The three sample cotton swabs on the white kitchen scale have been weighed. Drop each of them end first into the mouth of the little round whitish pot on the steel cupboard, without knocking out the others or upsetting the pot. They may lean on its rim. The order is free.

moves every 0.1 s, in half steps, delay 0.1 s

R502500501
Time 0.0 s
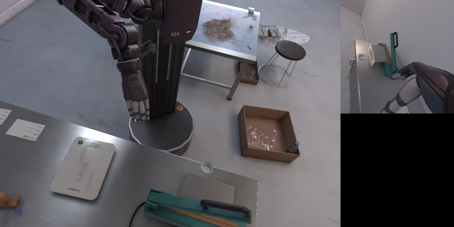C553 R488629354500600501536500407081t513490603i518589604m503590605r489590602l476588586e428570417

Rm500499500
Ri498500500m500484499r500491501l500498501
Ri496500500m500463488r500464495l502480506
Ri496500500m501453468r502447473l505455497
Ri497500500m502465463r502457456l506449473
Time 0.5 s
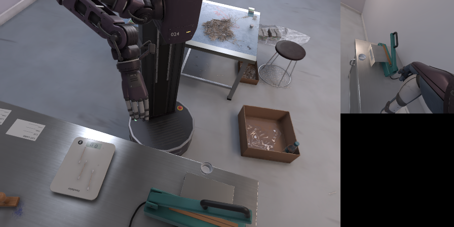C553 R488629354500600501536500407068t513490603i514589604m504552592r489553596l478565591e428570417

Rm501485473l503468461
Rl502490471
Rm500499495l500500486
Rm500500496r500501496l501501495
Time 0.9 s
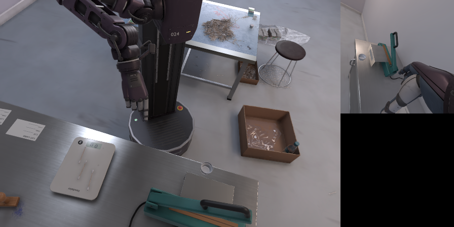C553 R488629354500600501536500407061t513489603i513589604m505537565r491533559l482532553e428570417

R501494503
R501484503e497486501
R504470502r500500499e498470499
R504458502e500460500
